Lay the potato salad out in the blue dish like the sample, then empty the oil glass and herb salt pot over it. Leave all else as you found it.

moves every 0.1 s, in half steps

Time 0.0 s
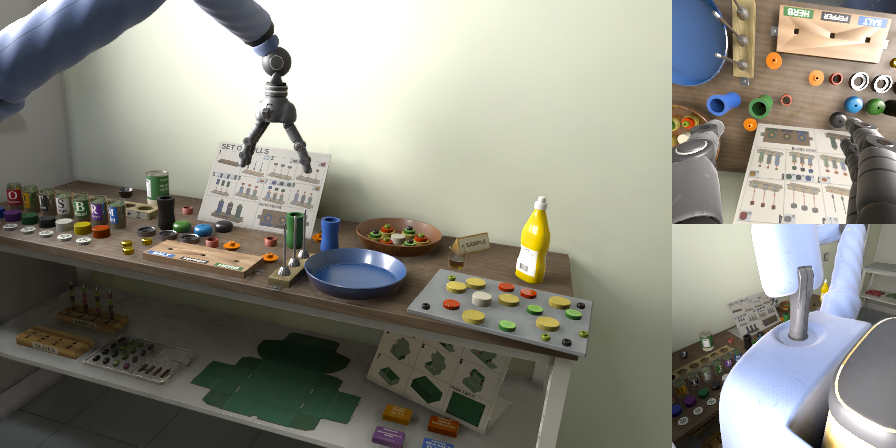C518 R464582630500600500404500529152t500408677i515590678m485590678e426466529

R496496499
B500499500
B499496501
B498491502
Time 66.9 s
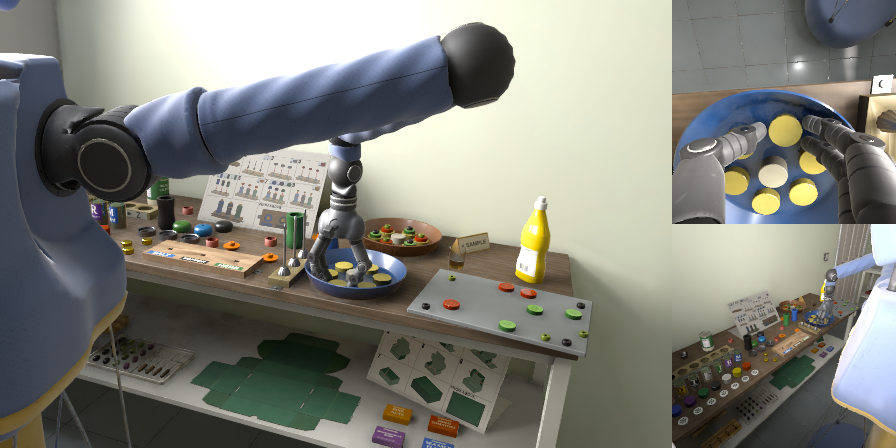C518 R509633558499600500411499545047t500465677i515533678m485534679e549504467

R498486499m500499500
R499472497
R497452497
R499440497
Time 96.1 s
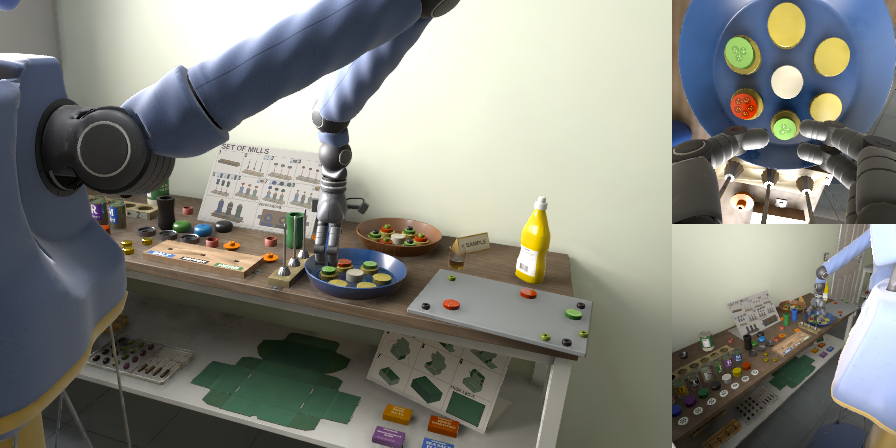C518 R504627574500600500483500401035t500471659i515528660m485528660e534472494

R560452464500508500500e494482427
R583470455500508500500
R592484449498508499500
R594494448498506499500
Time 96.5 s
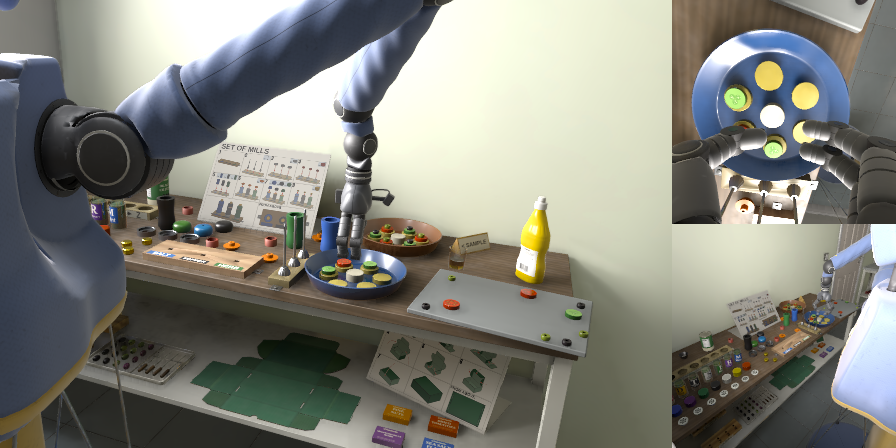C518 R519620566499600500478500402040t500468659i515531660m485530660e533469478

R592496447499506497500e495496448
R592496447501506498500e491492455
R592496447501508498500
R593498446499508497500
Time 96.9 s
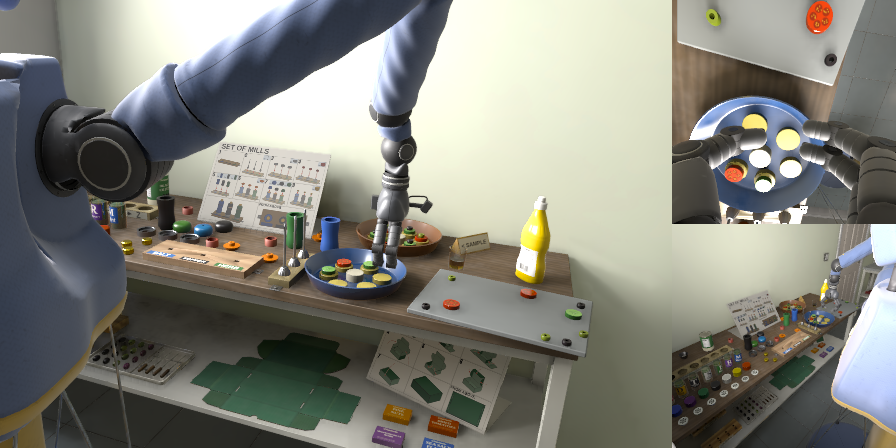C518 R539620555499600501473500404040t500468659i515531660m485530660e531467466

R593498446499508497500
R594498448499506497500
R592500449501506498500
R585510451500508500500
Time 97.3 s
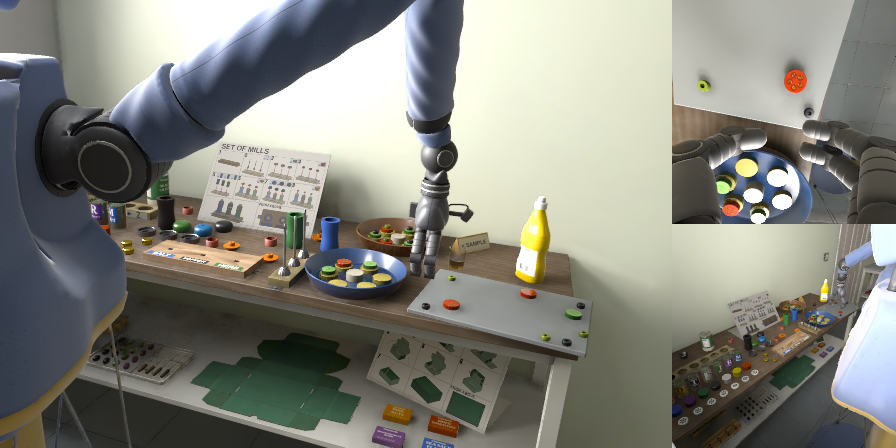C518 R559621544499600500469500405040t500468659i515531660m485530660e530467460

R577518457501508498500
R554526469499506497500
R529528482499504497500
R509520490
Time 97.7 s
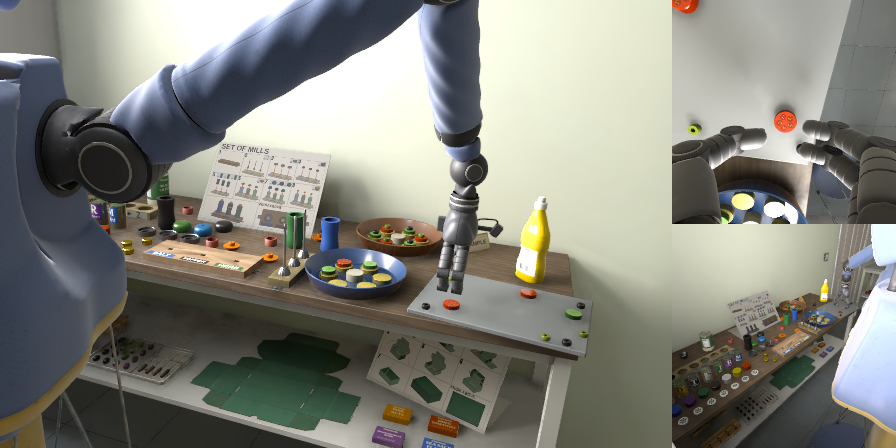C518 R572626537499600500464500407040t500468659i515531660m485530660e532470459

R503506497
hold
hold
hold
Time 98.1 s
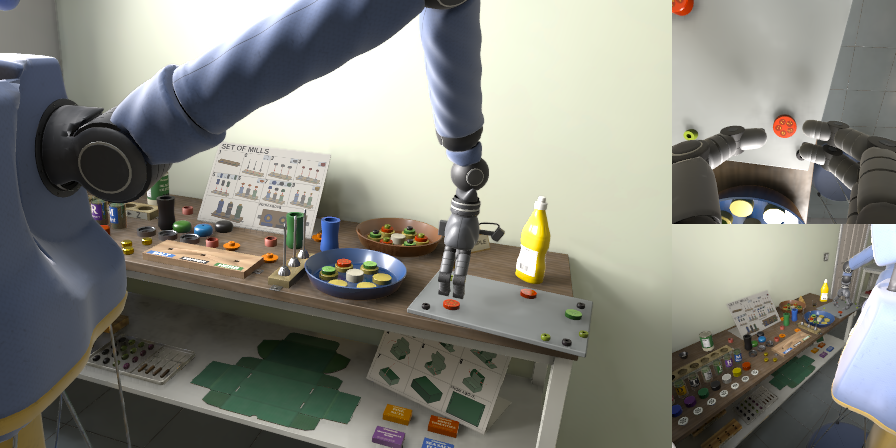C518 R572627537500600500464500407040t500468659i515531660m485530660e532471459

R498518499
R497536501
R497544501
R496536501
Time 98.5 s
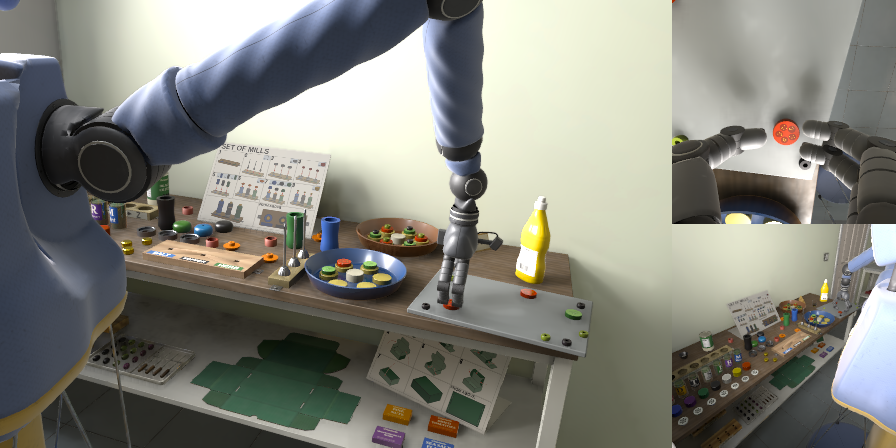C518 R572634537500600500464500407040t500468659i515531660m485530660e535475461

R496520499
R496508499t500506500i500496500m500496500
Rt500507500i500495500m500495500
R496500499i500495500m500495500
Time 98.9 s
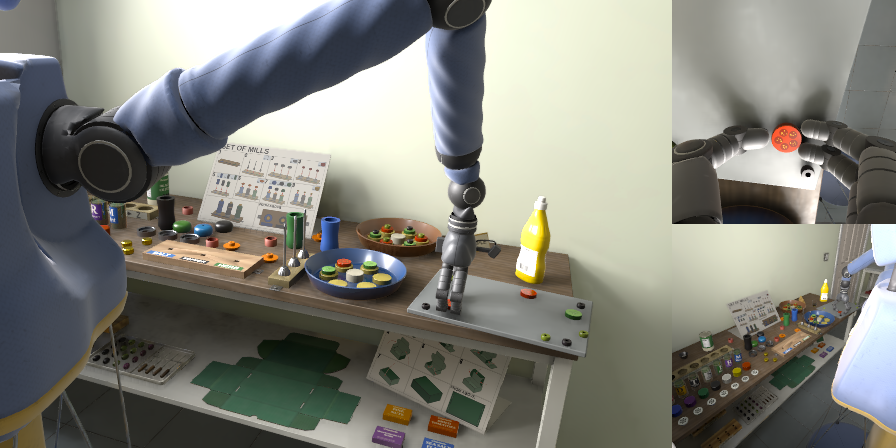C518 R572637537500600500464500407033t500473659i515528660m485527660e536477461

Ri500495500m500495500
R499500497t500497500i500495500m500499500
Ri500499500
Rt500500499m500499499
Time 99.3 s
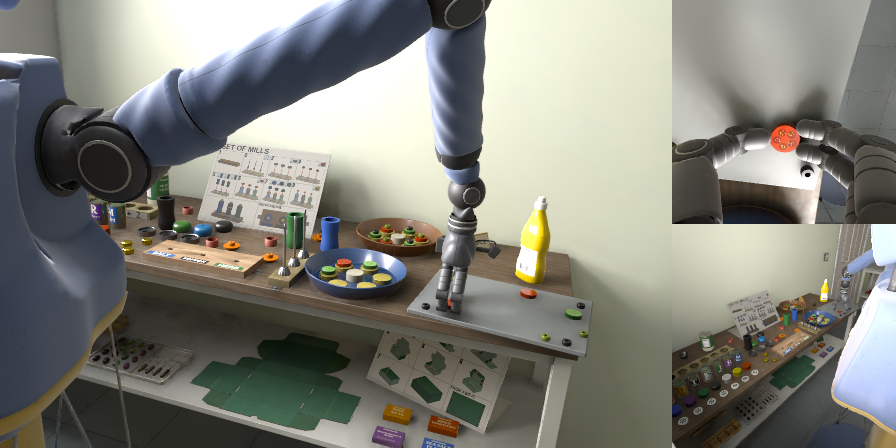C518 R572637537500600500464500407030t500472658i515524660m485525660e536478461

hold
Rt500502500m500498500
R498496499t500502500i500499500
R498484499
R496468499
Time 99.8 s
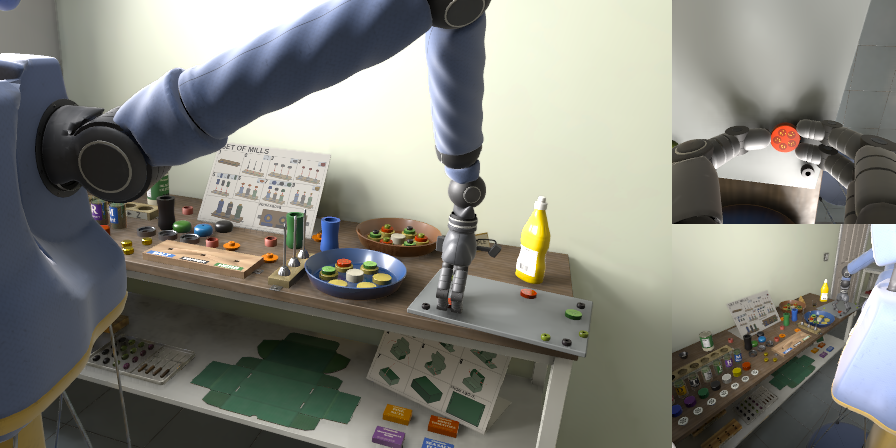C518 R572636537500600500464500407029t500473658i515524660m485525660e536477461

R496444499
R492430504
R469430524
R441446548e491482516
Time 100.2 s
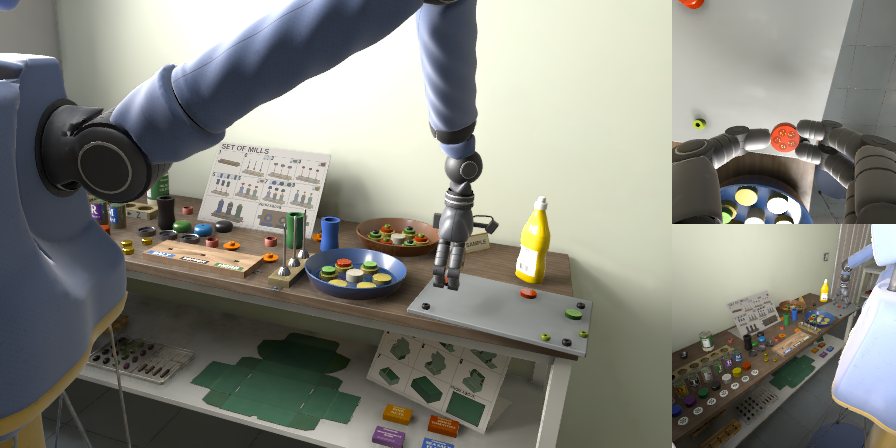C518 R568623541500600500464500407029t500473658i515524660m485525660e531470459

R422468566e503496530
R416486574e513512538
R414496573e520522544
R414500573e521524545
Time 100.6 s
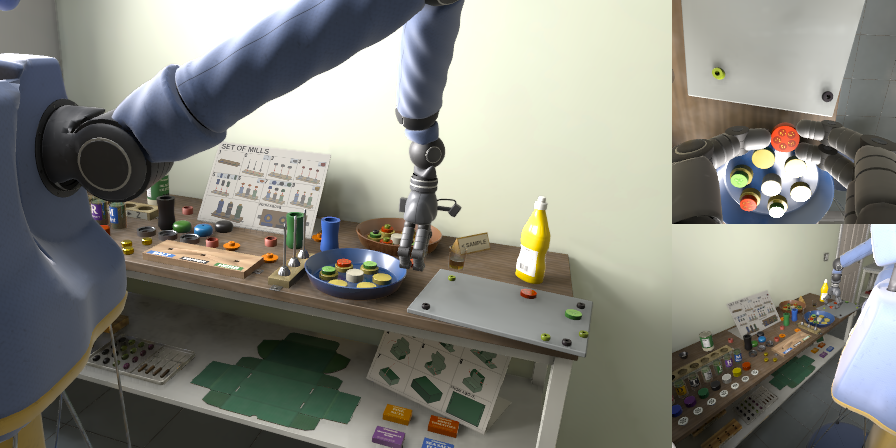C518 R551621556501600499464500407029t500473658i515524660m485525660e532470466

R417504568e522528549
R423510564e522530549
R443518547e520532542
R463522530e520532529
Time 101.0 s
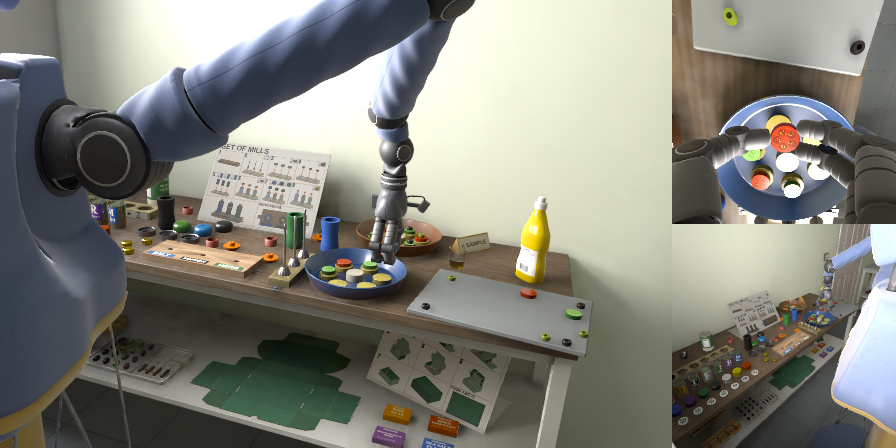C518 R537624568501600499464500407029t500473658i515524660m485525660e536474477

R479516512e515522513
R491506503e509514505
R496498499502500501500m500498499e504508499
Re503506499
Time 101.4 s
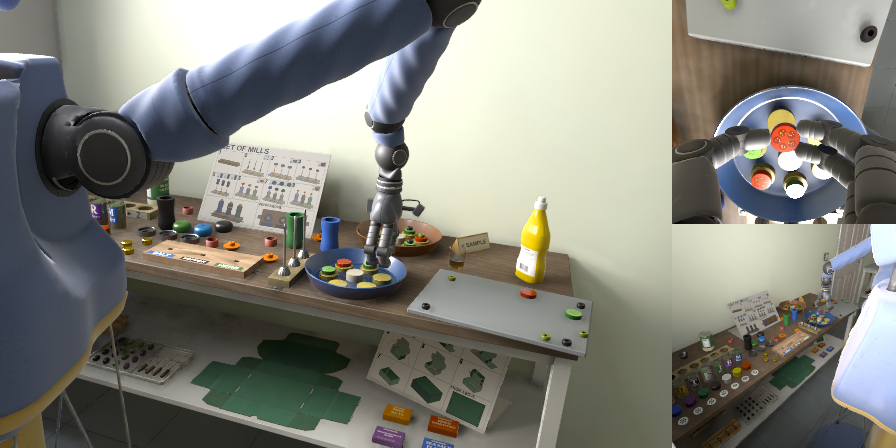C518 R535626570500600500464500407029t500473658i515524660m485525660e537476479

hold
hold
R501512503i500499500
R500528506
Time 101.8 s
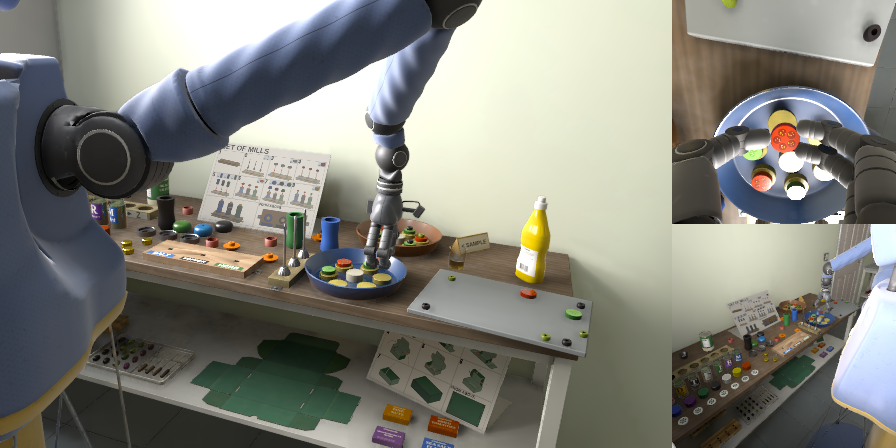C518 R536628570500600500464500407028t500473658i515524660m485524660e538477480

R500538506
R501534504
R500524500
R498510499m500499500
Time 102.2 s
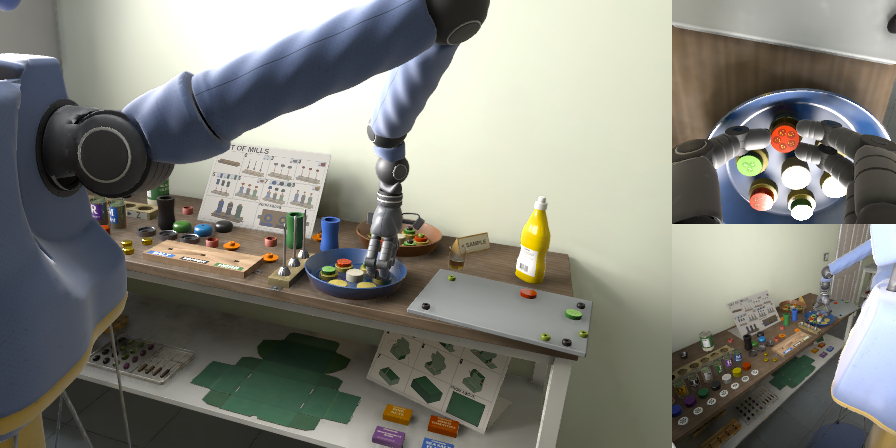C518 R536635571500600500464500407028t500473659i515523660m485524660e540482483

R496504499t500501500
Rt500499500i500501500m500501500
Rt500497500i500503500m500502500
R499498497t500497500i500504500m500503500
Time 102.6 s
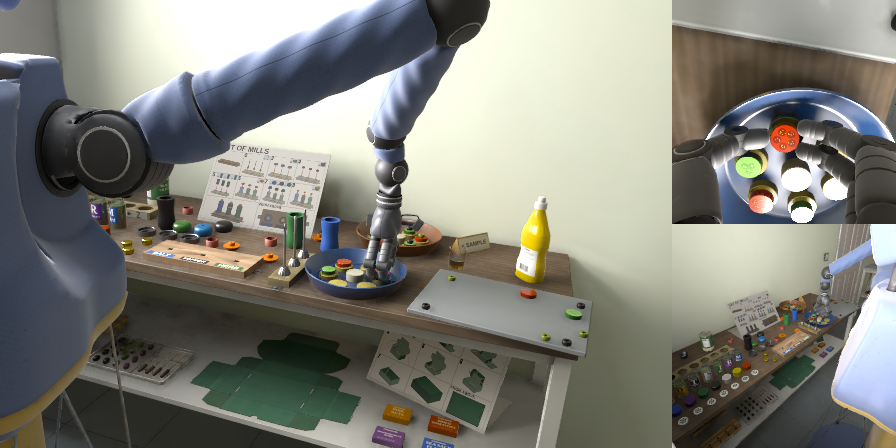C518 R536635571500600500464500407032t500471659i515525660m485526660e541483483

hold
Ri500502500m500502500
R498494499
R498482499i500501500
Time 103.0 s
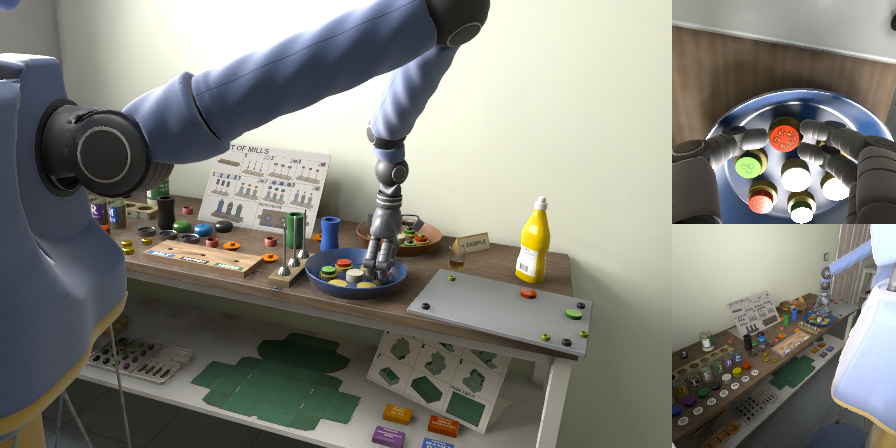C518 R536635571500600500464500407036t500470659i515528660m485528660e541483483

R498466499
R499446497500508500500
R508432494500516500500t500499500i500502500m500501500
R540438481500522500500
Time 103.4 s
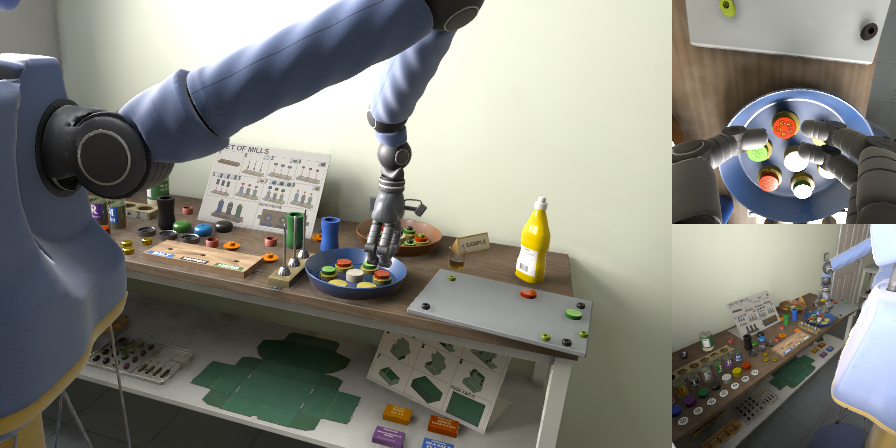C518 R538624570500600501457501410037t500469659i515529660m485528660e538478479

R575456467500528500500i500501500m500501500e491484463
R599476460500530500500
R604490457498528499500
R604496457498528499500
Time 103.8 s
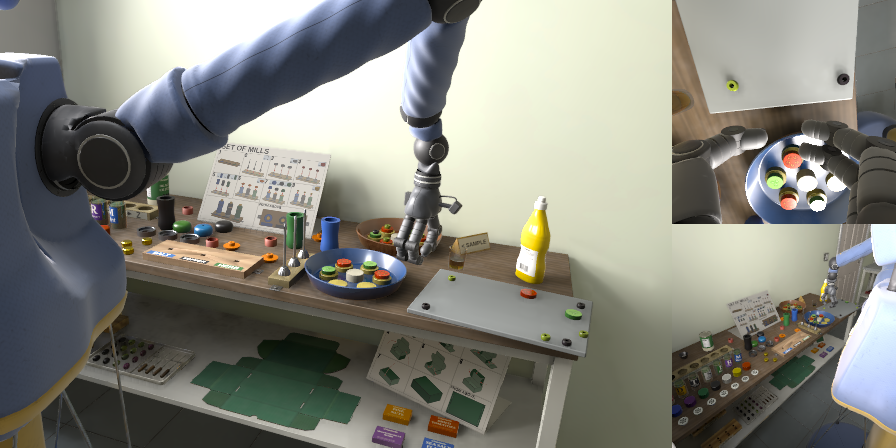C518 R558620562499600500439500420038t500469659i515530660m485529660e536475471

R604496457498528499500
R604496457501526498500
R604496457501526498500
R604496457499526497500
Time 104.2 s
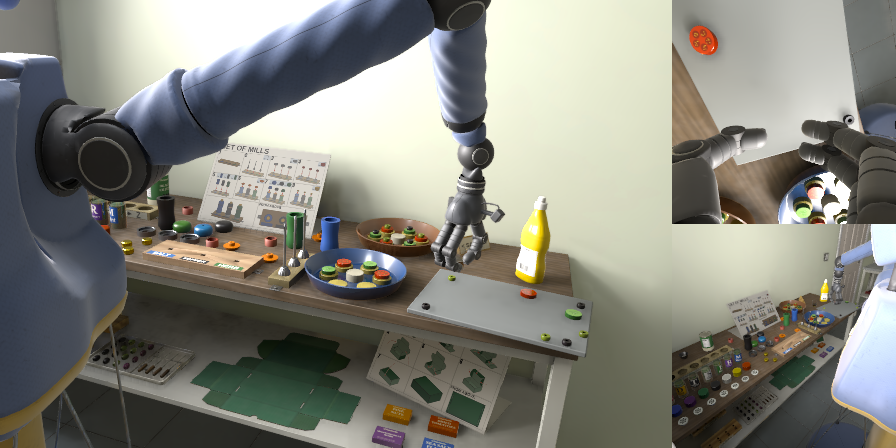C518 R581620553499600501425500434038t500469659i515530660m485529660e537478466

R604496457499528497500
R604498457499526497500
R604498456501526498500
R604496457501526498500
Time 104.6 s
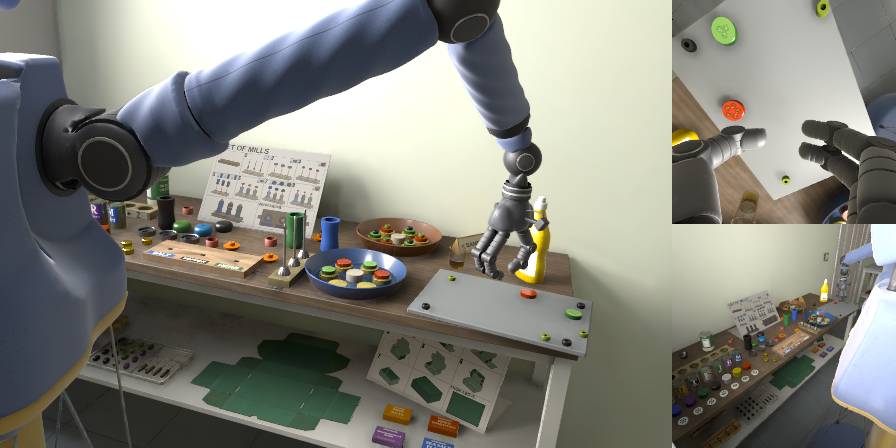C518 R603620544499600500413499450038t500469659i515530660m485529660e540482466

R604496457499528497500
R604498457499528497500
R602502457499528497500
R597508459501528498500
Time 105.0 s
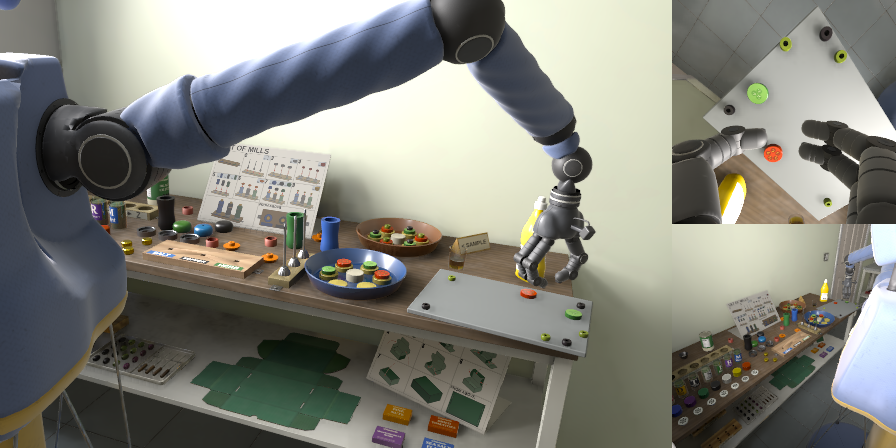C518 R626621535499600500405499469038t500469659i515530660m485529660e543489469

R585518464499526497500
R561526473499522497500
R535530484499516497500
R515520492501510496500
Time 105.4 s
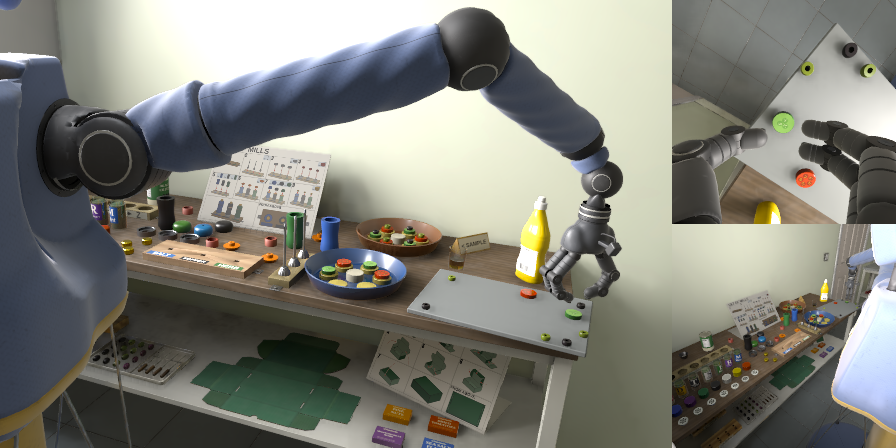C518 R637627531499600500401499483038t500469659i515530660m485529660e547498474

R504506495
hold
hold
hold
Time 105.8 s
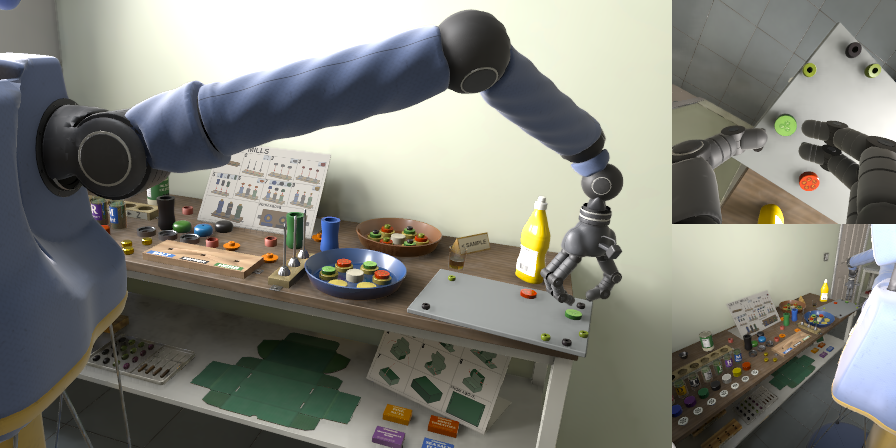C518 R638627530500600500401500484038t500469659i515530660m485529660e548499473

hold
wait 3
R494494498
hold
hold
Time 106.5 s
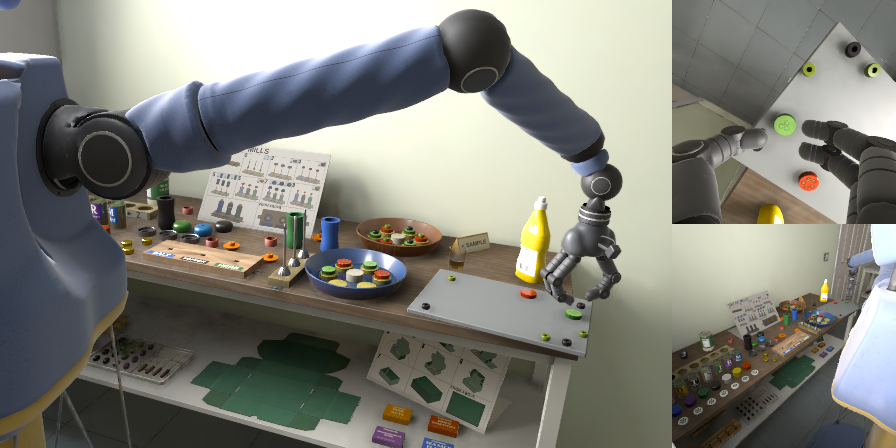C518 R638627530500600500401500484038t500469659i515530660m485529660e548499473

hold
R498516499500502500500
R496536499
R497544497
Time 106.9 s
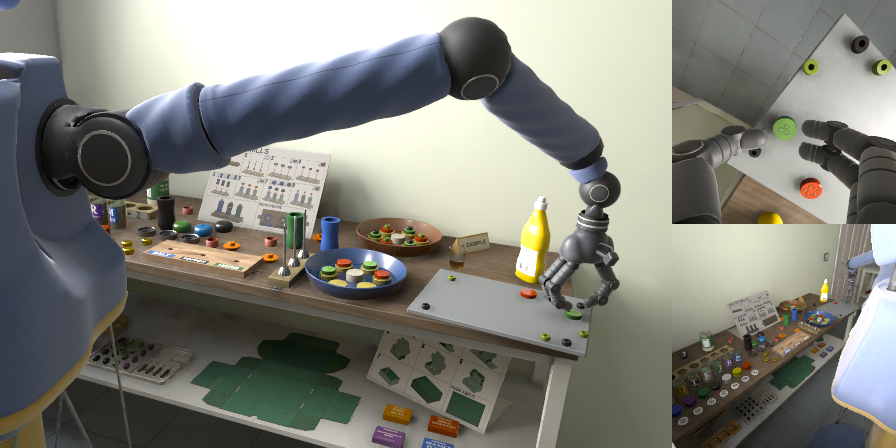C518 R637633531500600500401500485038t500469659i515530660m485529660e548502473

R497536497498500499500
R496520499
R496508499500500500500t500505500i500496500m500496500
Rt500506500i500495500m500495500
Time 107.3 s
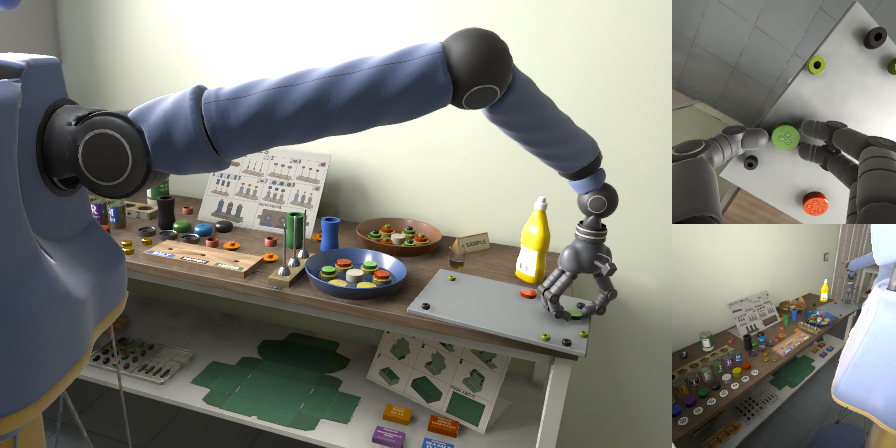C518 R638637530500600499401500485034t500471659i515528660m485527660e550505474

R497500497i500495500m500495500
Rt500503500i500495500m500495500
Rt500497500i500495500m500499500
Ri500499500
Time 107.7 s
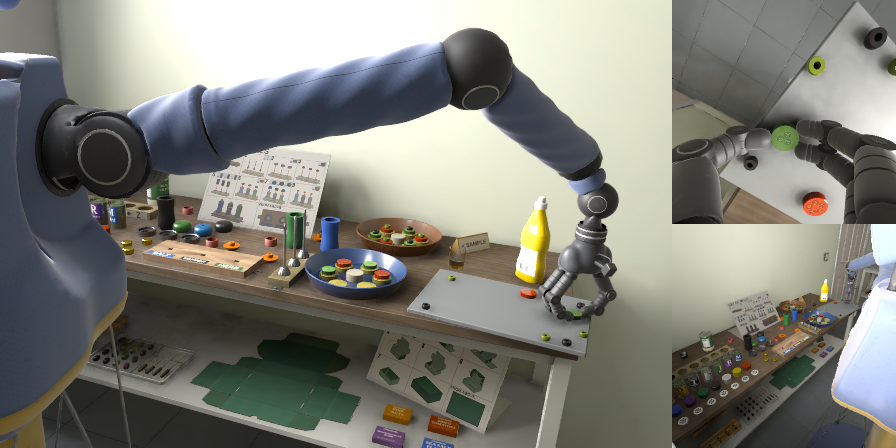C518 R638637530500600500401500485028t500473658i515523660m485524660e550506474

Rt500500499m500499499
hold
R496498499t500502500i500499500m500498500
R496494499
R496484499
R496468499t500502500i500498500
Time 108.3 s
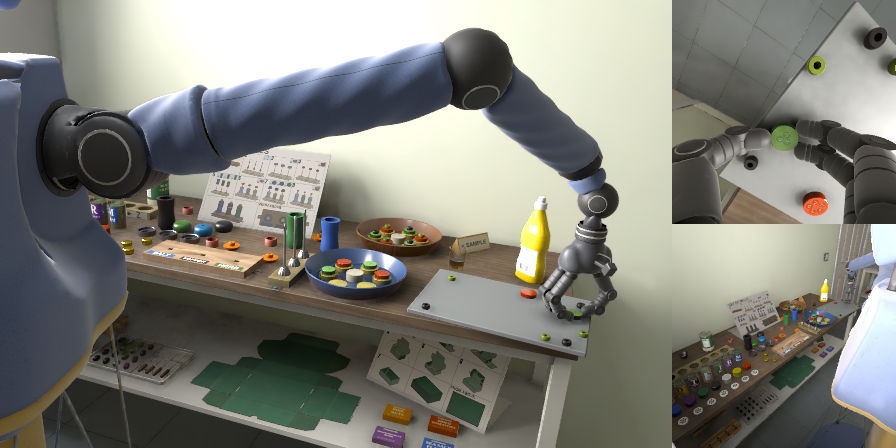C518 R638637530500600500401500485028t500473658i515523660m485523660e549505474

R496446499
R490432499
R463432505
R433444514
